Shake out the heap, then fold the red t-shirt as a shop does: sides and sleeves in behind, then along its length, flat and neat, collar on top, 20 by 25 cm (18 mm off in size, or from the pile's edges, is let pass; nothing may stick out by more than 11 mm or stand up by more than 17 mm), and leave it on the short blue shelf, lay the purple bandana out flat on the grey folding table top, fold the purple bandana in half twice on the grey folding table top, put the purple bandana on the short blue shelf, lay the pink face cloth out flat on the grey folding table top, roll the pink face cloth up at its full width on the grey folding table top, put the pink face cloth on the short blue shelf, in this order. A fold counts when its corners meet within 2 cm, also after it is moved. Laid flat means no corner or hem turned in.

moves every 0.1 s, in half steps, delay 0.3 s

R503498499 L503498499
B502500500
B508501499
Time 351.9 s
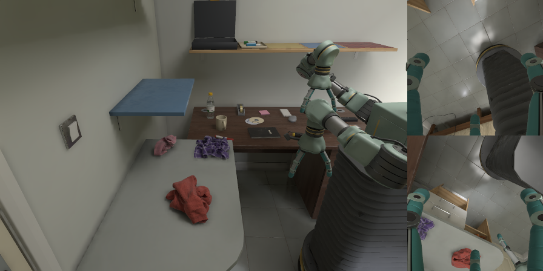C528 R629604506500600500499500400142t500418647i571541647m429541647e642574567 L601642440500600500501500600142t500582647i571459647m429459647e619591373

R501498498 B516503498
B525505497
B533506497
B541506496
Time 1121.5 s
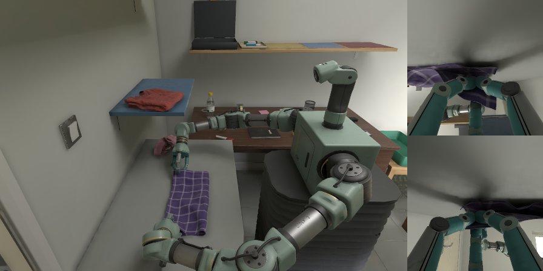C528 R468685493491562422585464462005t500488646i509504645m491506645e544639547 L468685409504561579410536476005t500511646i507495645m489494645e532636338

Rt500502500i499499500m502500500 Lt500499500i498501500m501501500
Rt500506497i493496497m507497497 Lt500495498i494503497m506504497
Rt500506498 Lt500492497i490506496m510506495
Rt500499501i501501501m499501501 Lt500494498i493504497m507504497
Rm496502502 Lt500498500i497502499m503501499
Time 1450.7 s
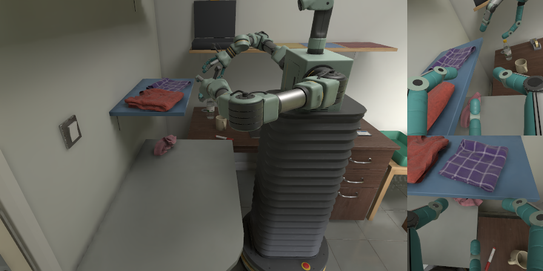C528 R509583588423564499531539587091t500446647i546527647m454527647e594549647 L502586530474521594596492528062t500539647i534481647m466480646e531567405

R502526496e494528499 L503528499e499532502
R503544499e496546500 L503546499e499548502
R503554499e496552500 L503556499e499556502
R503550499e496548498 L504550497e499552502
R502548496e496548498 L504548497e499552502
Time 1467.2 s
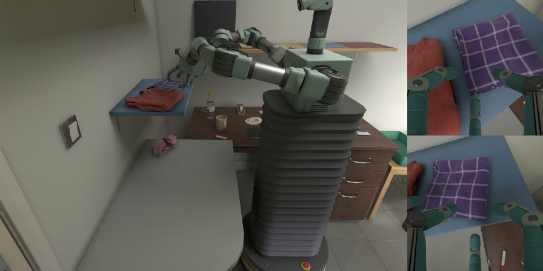C528 R486581597431572506554546570062t500461647i534520646m466520647e579543640 L467585561445572542525466591062t500539647i534481647m466481647e523546469

R538492477508488507500 L563456427505500503500
R535494478506490506500 L561464422504502505500
R530494478506492506500 L558472418503504504500
R529494477506492506500 L556476414503504504500
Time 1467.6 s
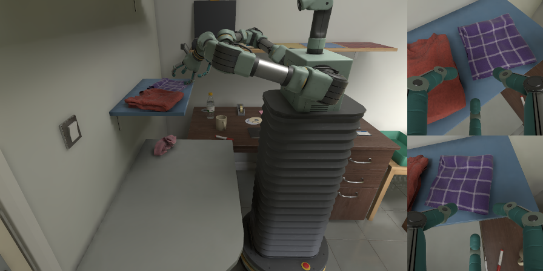C528 R491581594429570504549545575062t500461647i534520646m466520647e582543641 L474579554443570543525465590062t500539647i534481647m466481647e523540459

R524494477506494506500 L554480413504504505500
R525496475506494506500 L552482410504504505500
R523496474503494506500 L548486408504506505500
R523496474503494506500 L545490404503506504500
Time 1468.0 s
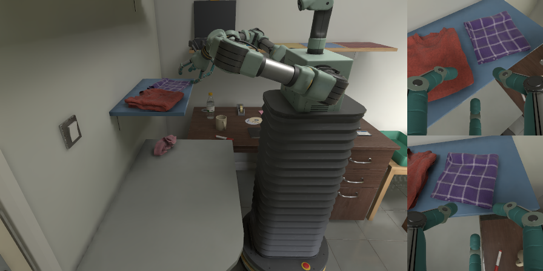C528 R496580591426567503543544579062t500461647i534520646m466520647e584544643 L485573539442567546528463589062t500539647i534481647m466481647e525536443

R521496475505494507500 L543494405503504504500
R519498474506494506500 L539496403503504504500
R520498472506494506500 L536498401504504505500
R518498471504494505500 L532498399
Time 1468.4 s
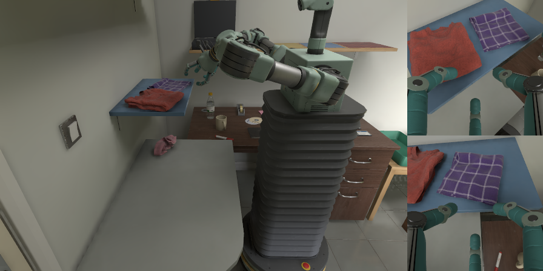C528 R500580587424565502539543582062t500461647i534520646m466520647e585544643 L493571523442564549531462587062t500539647i534481647m466481647e528535426

R516496470503492506500e490490492 L530500400504502505500
R514496471503492506500 L528498399504502505500
R514496471505494507500 L526498402
R513498475504494505500 L521498416503502504500
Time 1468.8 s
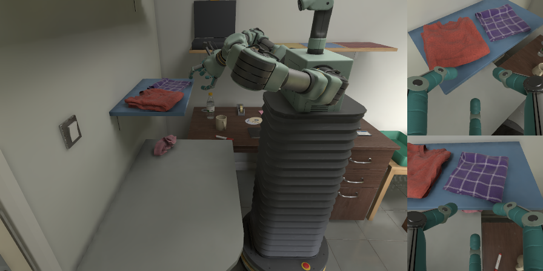C528 R502580583422562502535542584062t500461647i534520646m466520647e584544642 L497571509441562552534461586062t500539647i534481647m466481647e535538408

R509498480 L515498435
R506500489502498501500 L509498459502502501500
hold
R503498499
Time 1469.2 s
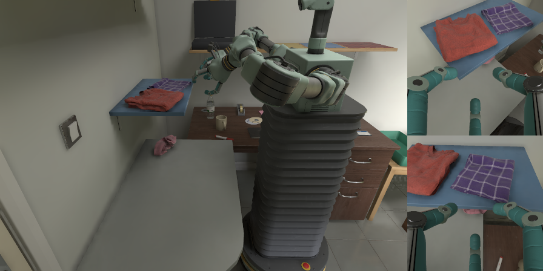C528 R504579578419559500530541586062t500461647i534520646m466520647e582542641 L502571491440559554536460584062t500539647i534481647m466481647e544543392

hold
hold
hold
hold
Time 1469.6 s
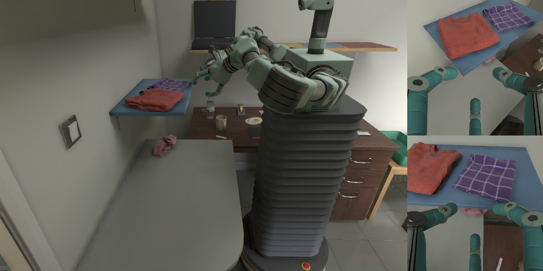C528 R504580577419559500529540587062t500461647i534520646m466520647e581541641 L502571488440559555537460584062t500539647i534481647m466481647e549545387

L503498499
R503502499 L503502499
R503510499e498512499 L503510499e497514501
R503520499e498524499 L503520499e499524502
R503532499e498536499 L503532499e499536502
R503540499e498544499 L503540499e499546502
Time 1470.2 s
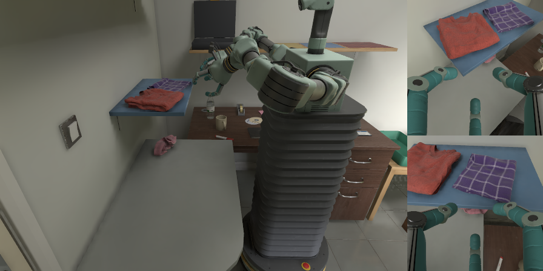C528 R504579577419559500529540587062t500461647i534520646m466520647e581541641 L502571488440559554537460584062t500539647i534481647m466481647e548545387

R503548499e498552499 L503548499e497554501
R503558499e496558500 L503558499e497562501
R503564499e496562500 L503564499e497564501
R503562499e496562500 L503562499e497564501
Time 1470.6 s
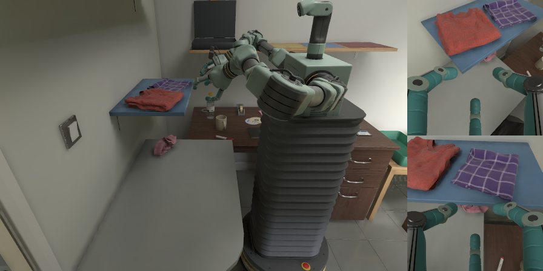C528 R504586577419559500529540587062t500461647i534520646m466520647e581546641 L502577488440559554537460584062t500539647i534481647m466481647e549550387

R503558499e496560500 L503560499e497562501
R503550499e498556499 L503552499e497556501
R503548499e498554499 L503548499e499554502
R503554499e498556499 L503552499e499556502
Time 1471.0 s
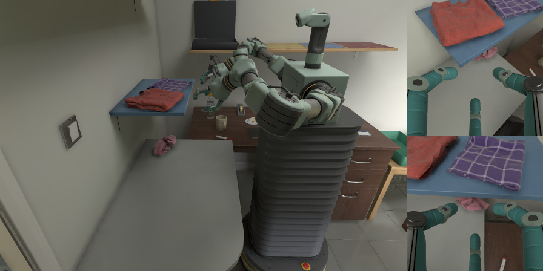C528 R504597577419559500529540587062t500461647i534520646m466520647e581556641 L502588488440559554536460584062t500539647i534481647m466481647e548560387

R503556499e496558498 L503556499e497560501
R501554498e496556498 L503554499e497558501
R501552498e496556498 L503552499e497558501
R501554498e496556498 L503552499e499558502
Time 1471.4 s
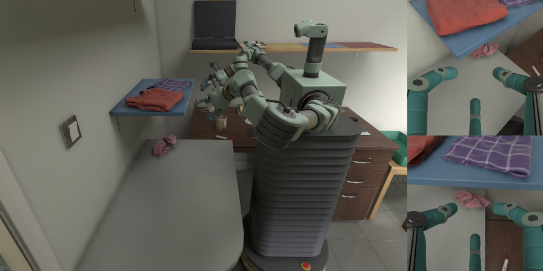C528 R504606577419559500529540587062t500461647i534520646m466520647e581566641 L502597488440559554537460584062t500539647i534481647m466481647e548570387

R503554499e498558499 L503554499e497560501
R503552499e498556499 L503552499e499558502
R503552499e498558499 L503552499e499558502
R503552499e498558499 L503554499e499558502
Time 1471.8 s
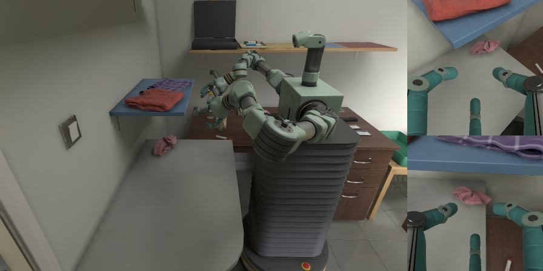C528 R504616577419559500529540587062t500461647i534520646m466520647e581575641 L502607488440559554537460584062t500539647i534481647m466481647e548579387

R503556499e497560501 L503558499e497560501
R503554499e498556499 L503554499e497558501
R503552499e498556499 L503552499e497556501
R503552499e498556499 L503552499e499556502
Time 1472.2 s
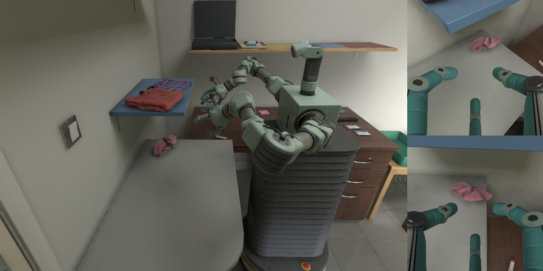C528 R504625577419559500529540587062t500461647i534520646m466520647e581585641 L502616488440559554537460584062t500539647i534481647m466481647e548589387

R503554499e498558499 L501554498e499558502
R503554499e498558499 L501556498e497560501
R501552498e498556499 L501554498e497558501
R501554498e498556499 L503554499e497558501
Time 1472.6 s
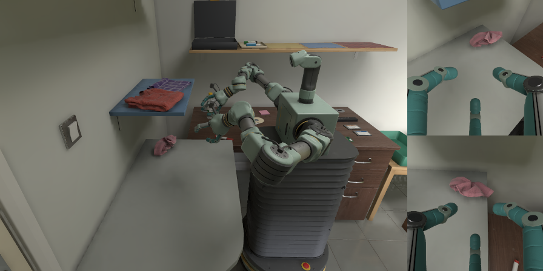C528 R504635577419559500529540587062t500461647i534520646m466520647e581595641 L502626488440559554537460584062t500539647i534481647m466481647e548598387

R501554498e498556499 L503554499e499558502
R503554499e498558499 L503552499e499558502
R503546499e500556500 L502548501e499554502
R503538499e500550500 L502538501e499548502
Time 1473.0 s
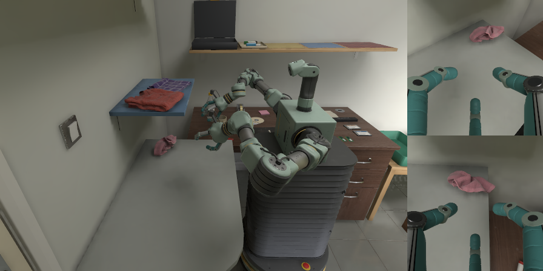C528 R504644577419559500529540587062t500461647i534520646m466520647e581604641 L502636488440559554537460584062t500539647i534481647m466481647e548608387

R503528499e500538500 L502530501e499538502
R503520499 L503518499
hold
hold
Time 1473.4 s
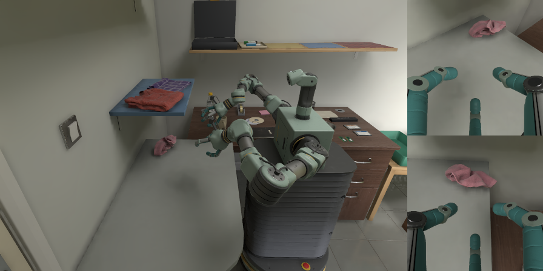C528 R504653577419559500529540587062t500461647i534520646m466520647e581613641 L502644488440559554537460584062t500539647i534481647m466481647e548617387

hold
hold
hold
L488508509502504501500t500495500i496503500m505502500
L474516522504508505500
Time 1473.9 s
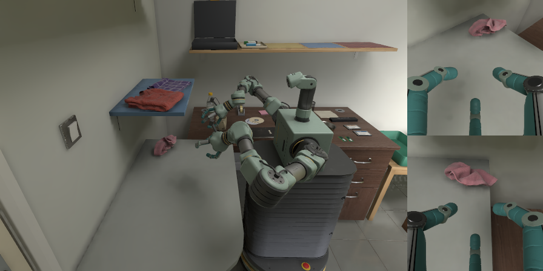C528 R504654577419559500529540587062t500461647i534520646m466520647e581616641 L502645488440559554537460584062t500539647i534481647m466481647e548620387

L453528540508514507500t500495500i496503500m505503500
L438536555509518509500t500498499m502502499
L431542565510522510500t500493498i492504498m508505498
L428544570510522510500t500498499i497501499m503502499
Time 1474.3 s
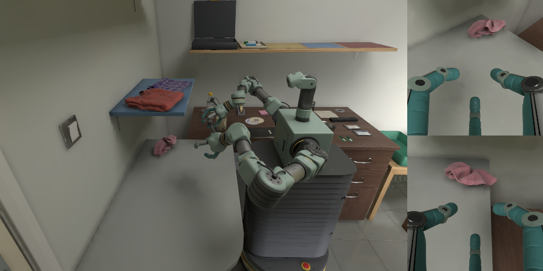C528 R505654577419559500529540587062t500461647i534520646m466520647e581616641 L500647490441558557539459582054t500535647i530483647m470482647e547621388

L429542571512524511500t500494499i493504498m507504498
L431542572512524511500t500502501i502499501m497498501
L433542573515524510500
L432544575515524510500
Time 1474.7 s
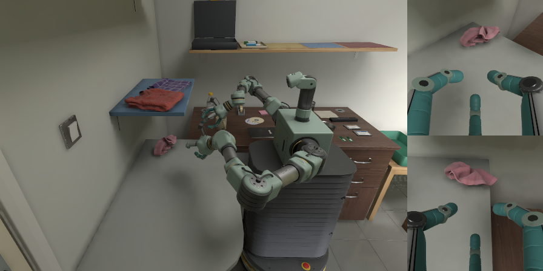C528 R504655577419559500529540587062t500461647i534520646m466520647e581616641 L488654501446551567551457574042t500530645i525485646m475486645e540630394

L434544575516522509500e459540567
L435542578516522509500e459532575
L438536580514522508500e462540582
L436530584514522508500
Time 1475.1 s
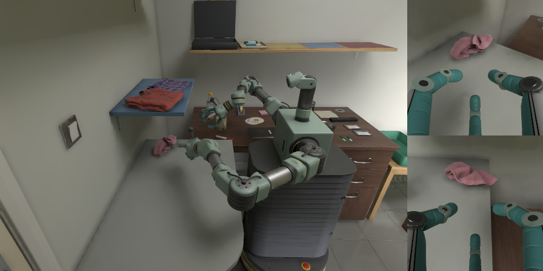C528 R504655577419559500529540587062t500461647i534520646m466520647e581616641 L476661515454543578563455563046t500531646i527485646m473484646e533639403

L439524587514522508500
L441524587512520507500
L453516574511516506500
L464508558509512505500
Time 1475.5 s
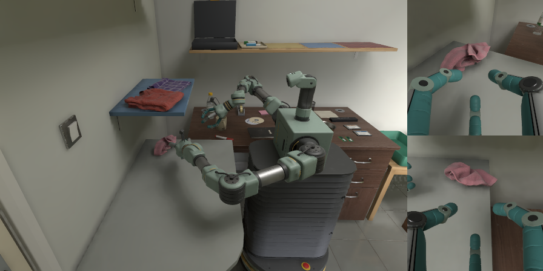C528 R504654577419559500529540587062t500461647i534520646m466520647e581616641 L467667527462536585572453551047t500531646i527485646m472484646e526646416

L482502533
L494500515
hold
hold
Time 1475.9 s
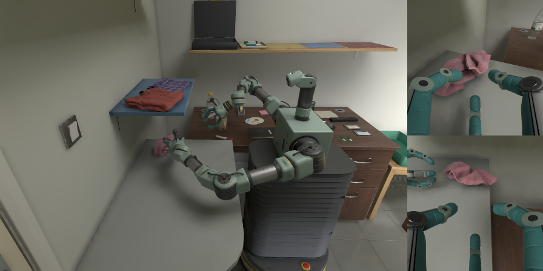C528 R504655577419559500529540587062t500461647i534520646m466520647e581616641 L457671542471528591578452540047t500531646i527485646m472484646e523657434

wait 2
L500496504499502506500
L498494512499504511500
L496492525498508520500
L493492533497510526500
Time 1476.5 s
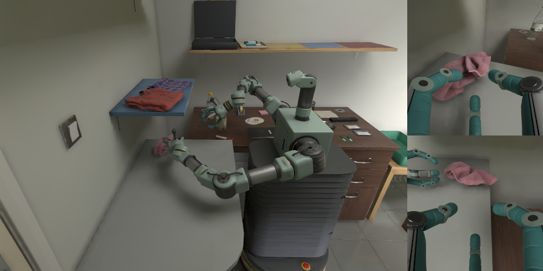C528 R504655577419559500529540587062t500461647i534520646m466520647e581615641 L457671543471528592578452539047t500531646i527485646m472484646e522659437

L492494539496512532500
L491496541494512531500
L491498541496510525500
L491500541
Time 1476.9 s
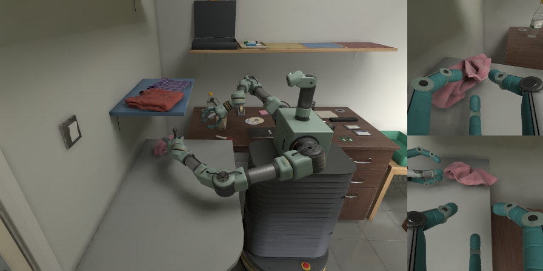C528 R504655577419559500529540587062t500461647i534520646m466520647e581616641 L456670546472526592584460537047t500531646i527485646m472484646e522660442

L492504539499502506500
L492506536
R501496498 L493506530
L494504524
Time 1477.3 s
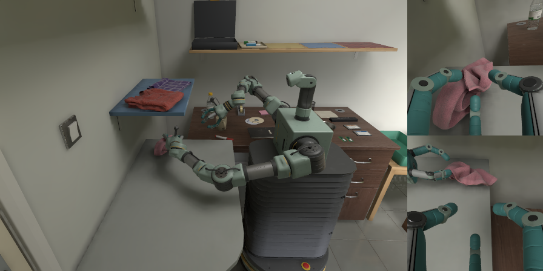C528 R504655577419559500529540587062t500461647i534520646m466520647e581615641 L454670554474524593591474532047t500531646i527485646m472484646e522661451

L500502513
hold
hold
hold
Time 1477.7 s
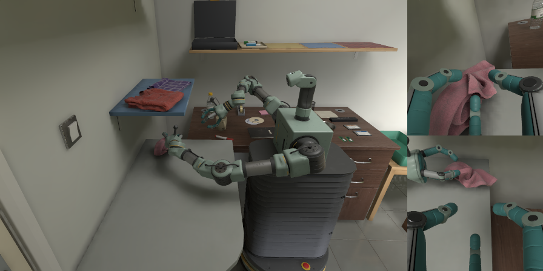C528 R504655577419559500529540587062t500461647i534520646m466520647e581615641 L452672559474524593591475532047t500531646i527485646m472484646e522661460

L504500497
L503502499497500501500
L502506501494502499500
L503506504489502499500
L501506507489500499500
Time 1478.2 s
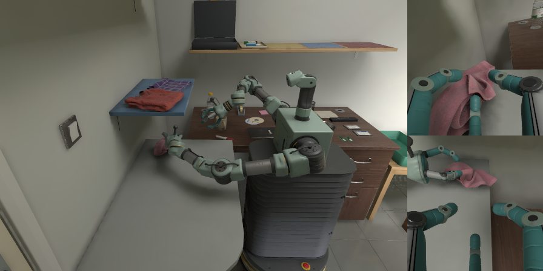C528 R504655577419559500529540587062t500461647i534520646m466520647e581615641 L452672560474524593591475532047t500531646i527485646m472484646e522661461

L502502513491500500500
L502500513494500499500
L501498514495500497500
L501498514
